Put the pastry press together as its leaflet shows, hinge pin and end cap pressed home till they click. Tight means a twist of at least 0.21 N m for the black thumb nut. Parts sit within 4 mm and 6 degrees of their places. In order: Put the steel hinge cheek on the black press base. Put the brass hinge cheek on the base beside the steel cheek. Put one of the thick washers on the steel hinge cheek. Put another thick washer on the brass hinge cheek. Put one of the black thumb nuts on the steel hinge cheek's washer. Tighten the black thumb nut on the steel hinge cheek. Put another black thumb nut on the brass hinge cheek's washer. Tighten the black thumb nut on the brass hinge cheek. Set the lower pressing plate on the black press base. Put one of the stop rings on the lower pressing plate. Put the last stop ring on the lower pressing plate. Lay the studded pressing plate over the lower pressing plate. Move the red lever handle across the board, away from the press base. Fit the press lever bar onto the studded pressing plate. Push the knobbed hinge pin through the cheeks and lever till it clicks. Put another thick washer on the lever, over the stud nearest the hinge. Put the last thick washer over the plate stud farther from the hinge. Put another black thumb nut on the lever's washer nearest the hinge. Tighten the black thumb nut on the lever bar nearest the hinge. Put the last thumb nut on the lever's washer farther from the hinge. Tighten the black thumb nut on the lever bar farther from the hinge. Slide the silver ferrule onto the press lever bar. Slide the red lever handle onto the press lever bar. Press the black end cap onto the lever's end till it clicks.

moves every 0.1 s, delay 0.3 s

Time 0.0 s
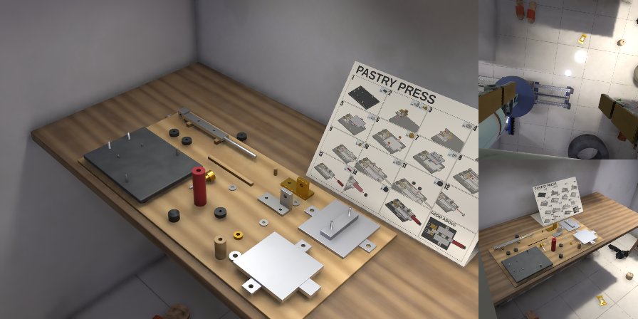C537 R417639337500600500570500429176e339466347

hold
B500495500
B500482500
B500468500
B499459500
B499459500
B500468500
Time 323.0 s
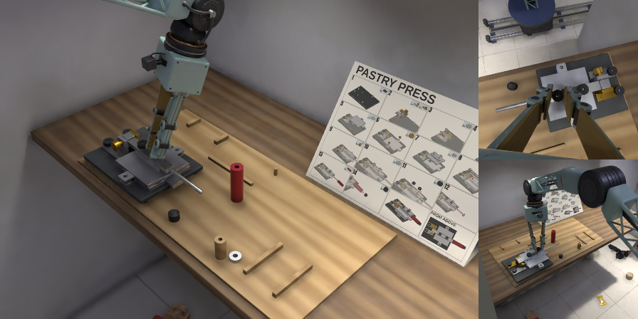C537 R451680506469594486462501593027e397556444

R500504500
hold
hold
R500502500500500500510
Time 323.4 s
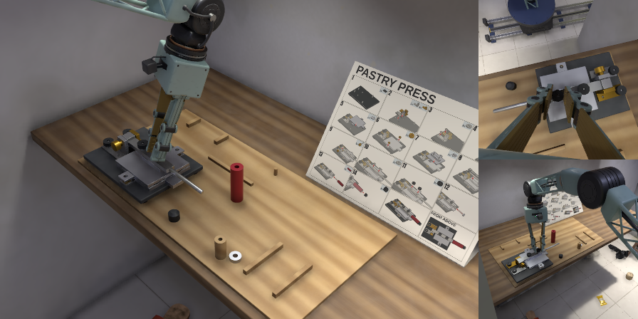C537 R451681507469594486462501593027e397557444

R500502500500500500507
hold
hold
hold
R500499500
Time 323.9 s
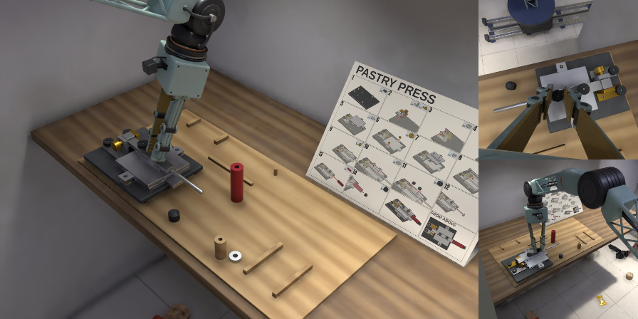C537 R451681506469594487462500593027e397557444

R500499500500500499500
R500499500501500497500
R500499500502500495500
R500499500503500492500
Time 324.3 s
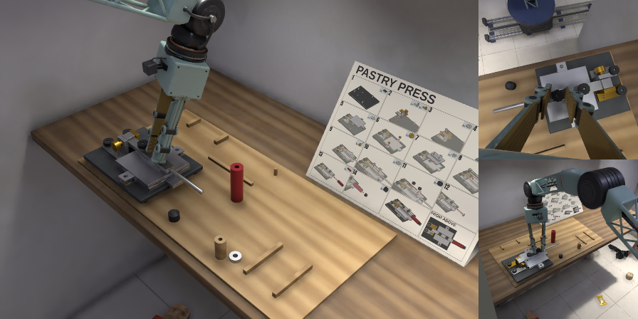C537 R451682507469594487462501593034e397557444

R500498500505500489500
R500497500506500487500
R501497500506500486500
R501497500506500487500
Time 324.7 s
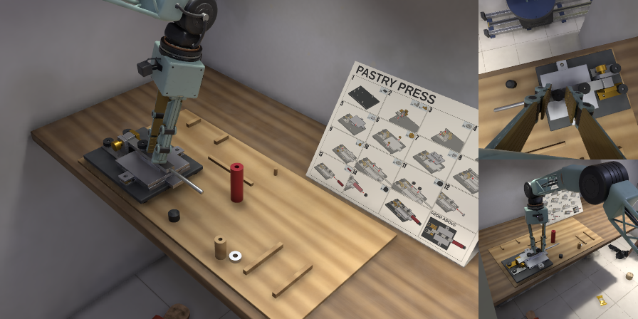C537 R451682506475596489462501593034e394550443

R500497500504499490500
R500498500503499493500
R500500501501500496466
hold
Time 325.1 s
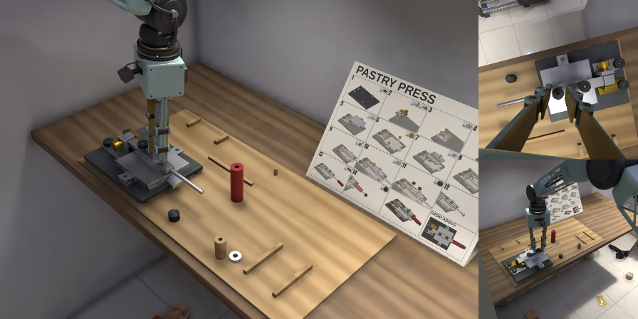C537 R451681507493600498462500593034e386533440

hold
R500500500500500500500
hold
hold
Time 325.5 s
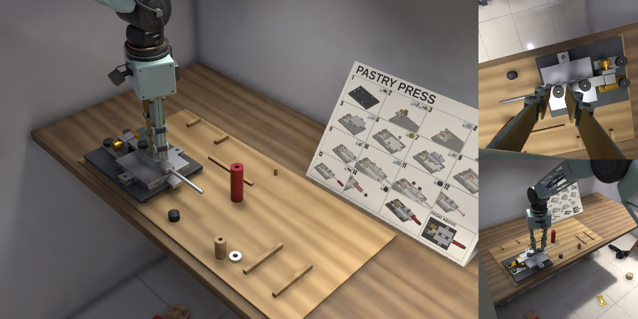C537 R451681506500600500462500592033e383528439

R500500500500509500500
R500500500500525500500
R500500500501536500500
R500500500501540500500
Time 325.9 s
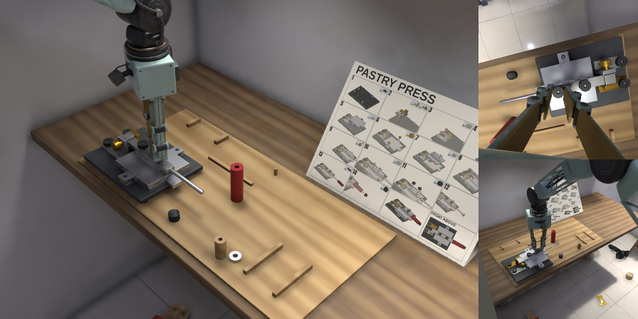C537 R451681507500600500462500592027e383528439

R500500500500540500500
R500500500500540500500
R500500500500541500500
R500500500500541500500
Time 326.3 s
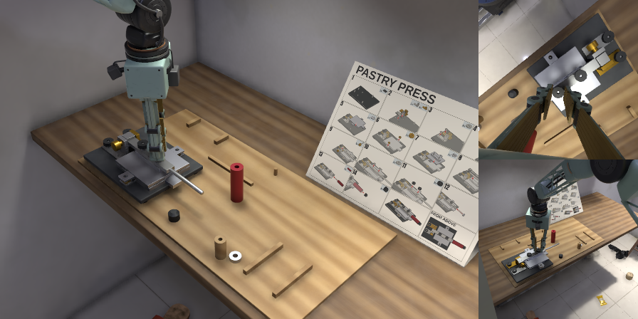C537 R452681507500600500509500600027e383528439

R500500500500541500500
R500500499501541500500
R500500499501540500500
R500500499500540500500
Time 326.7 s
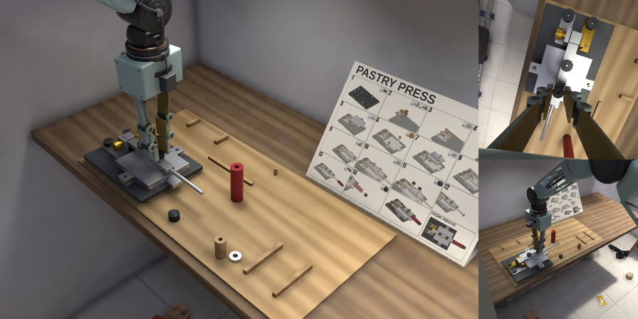C537 R452681507500600500566500575027e383528439

R500500500499540500500
R500500499499540500500
R500500499500539500500
R500500499500539500500
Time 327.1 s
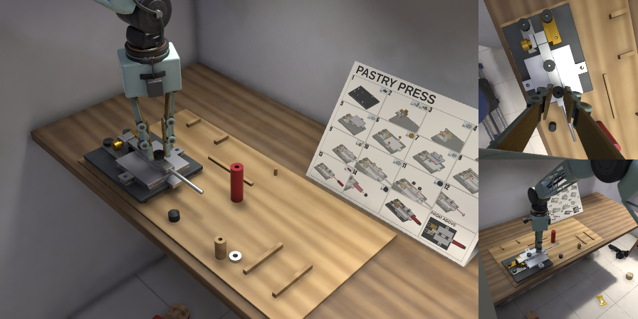C537 R452681507500600501595500531027e383528438

R500500499500539500500
R500500499500539500500
R500500499500539501500
R500500500500540501500
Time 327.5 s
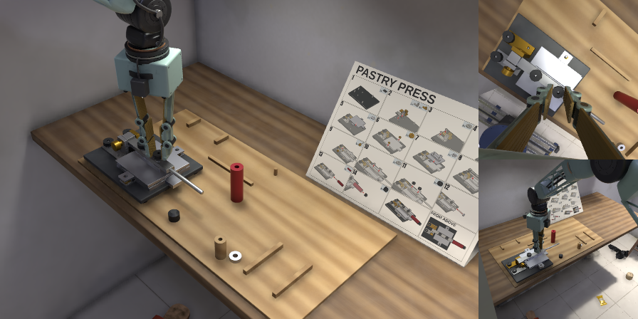C537 R452681507500600501593500464027e383528438

R499500500500540500500
R499500500500539500500
R499500500500539501500
R500500500500539501500
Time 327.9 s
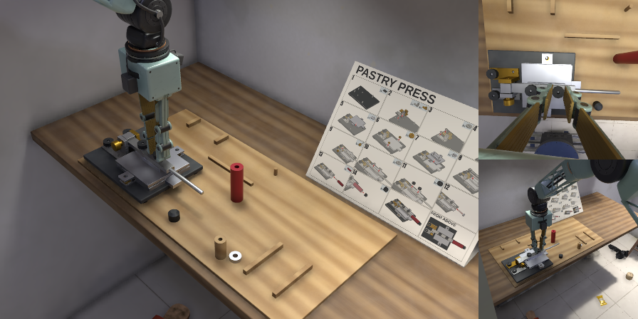C537 R452681507500600501556501417027e383528438

R500500500500539501500
R499500500500539500500
R499500500501539500500
R500500500501539500500
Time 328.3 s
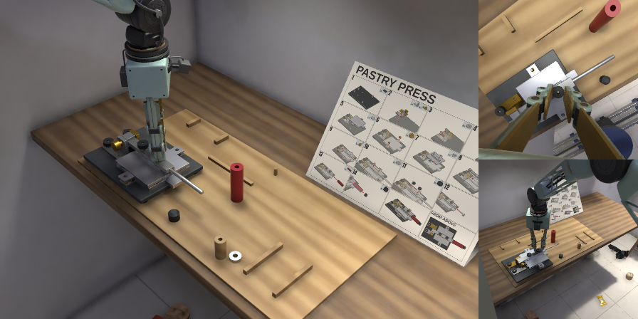C537 R452681507500600500499500400027e383528439

R500500500501540501500
R500500500501539500500
R500500500500539500500
R500500500500539500500
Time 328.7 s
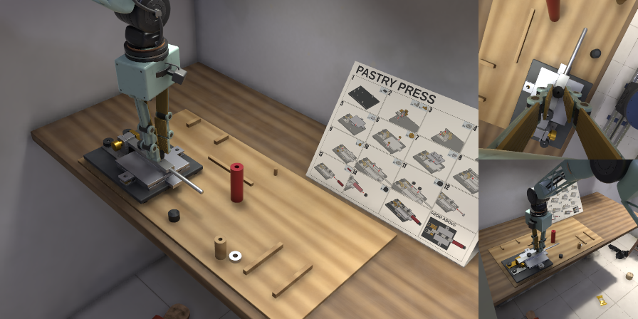C537 R452681506500600500443500418027e383528439

R500500500500540500500
R500500501500539500500
R500500501500539500500
R500500500501539500500
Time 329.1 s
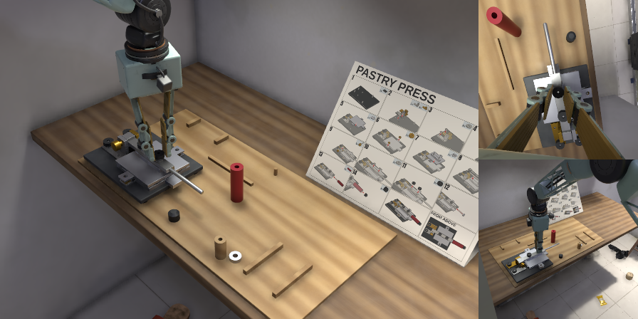C537 R452681506500600500409500458027e383528439

R500501500501530500510
R500500500500511500507
R500500500500490500500
R500500500500472500500
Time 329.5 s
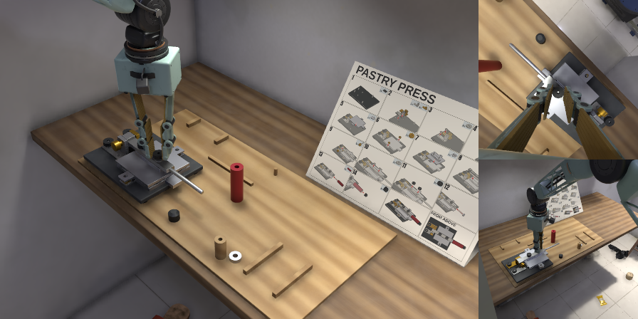C537 R452681506500600500403500525027e383528439

R500500500500462500500
R500500501500459500500
R500500500500459500500
R500500500500460500500
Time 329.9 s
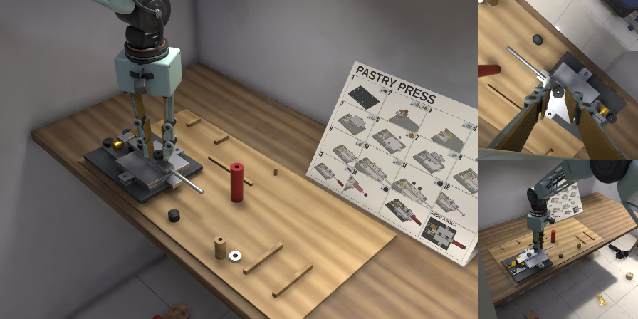C537 R452681506500600500403500523034e383528439

R500500500500460500500
R500500500500460500500
R500500500500460500500
R500500500500460500500
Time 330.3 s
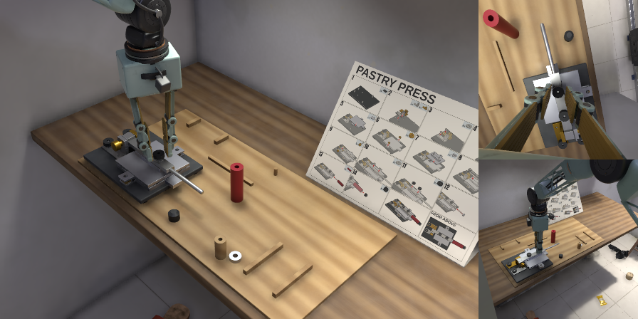C537 R452681507500600500410500456034e383528439

R500500500500460500500
R500500500500460500500
R500500500500459500500
R500500500500460500500
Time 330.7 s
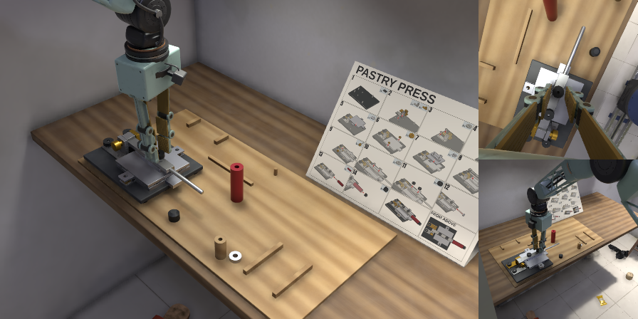C537 R452681507500600500446500416034e383528439

R500500500500460500500
R500500500500460500500
R500500500500460499500
R500501500500460499500
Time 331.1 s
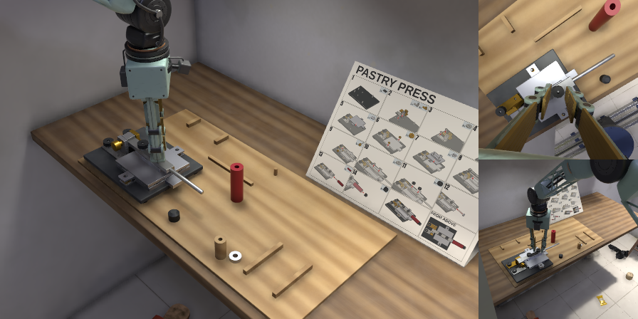C537 R452681507500600500513501401034e383528439

R500500500500460500500
R500500500500460500500
R500500500500460500500
R500500500500460500500
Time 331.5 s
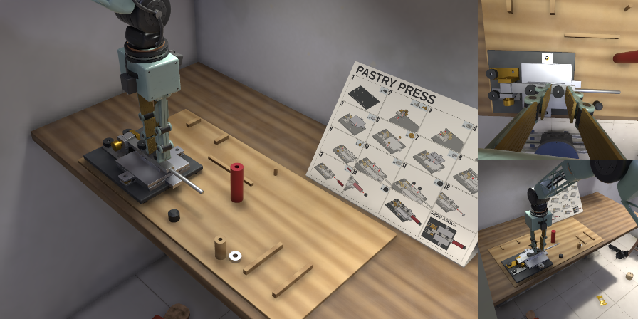C537 R452681507500600501568500426034e383528439

R500500500500460500500
R500500500500460500500
R500500500500459500500
R500500500500459500500
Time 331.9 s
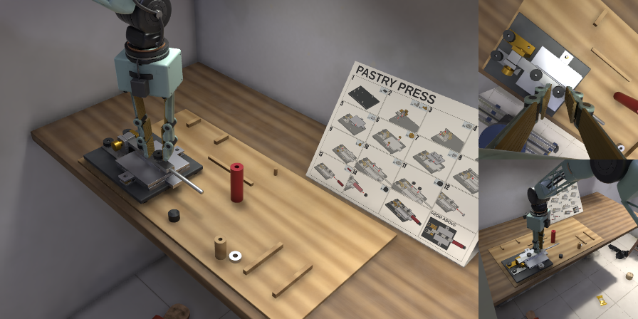C537 R452681507500600501598500479034e383528438

R500500500500460499500
R500500500500460499500
R500500500500460500500
R500500500500460500500
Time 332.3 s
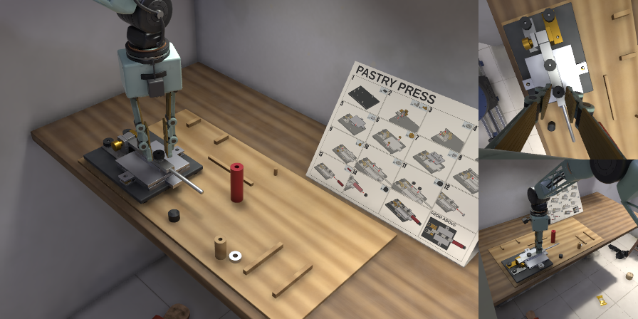C537 R452681507499600500592500540034e383528439

R500500500500460500500
R500500500500460500500
R500500500500460500500
R500501500500460500500
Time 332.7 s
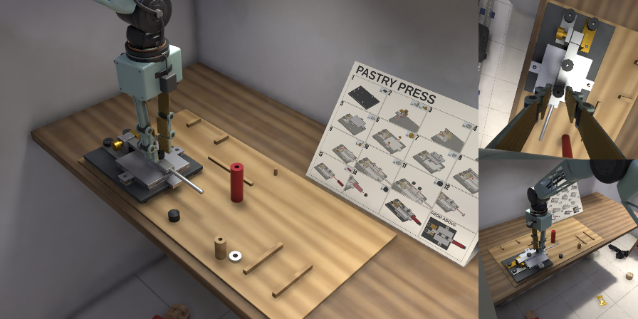C537 R452681507500600500551500586034e383528439

R500500500500460500500
R500500500500466500500
R500500500500482500500
hold
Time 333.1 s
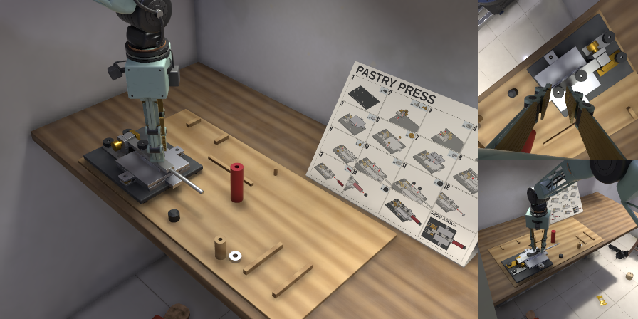C537 R452681507500600500492500600034e383528439

hold
R500500500500504500466
R500500500500510500500
R500500500500523500500
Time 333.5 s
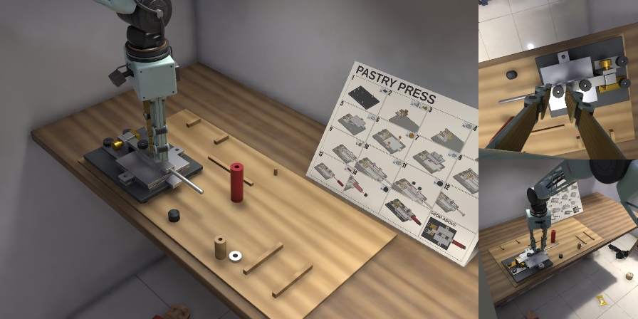C537 R452681507500600500461500592034e383529439

R500500500500535500500
R500500500500540500500
R500500500500540500500
R500500500500540500500
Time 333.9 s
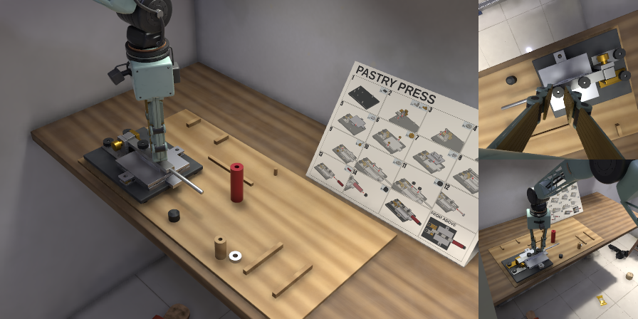C537 R452681507500600500479500598027e383529439

R500500500500540500500
R500500500500540500500
R500500500500540500500
R500500500500540500500
